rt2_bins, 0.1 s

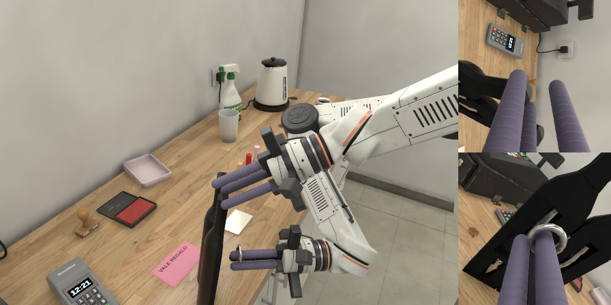R 654 -110 138, 99 -15 3, -3 1 100, 9. L 676 -114 309, 87 -18 -45, 44 -10 89, 29. Camera 787 349 680, -21 -83 -52, -97 25 0

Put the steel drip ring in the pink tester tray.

0 128 128 128 128 128 128 255 128 128 128 128 128 128 216
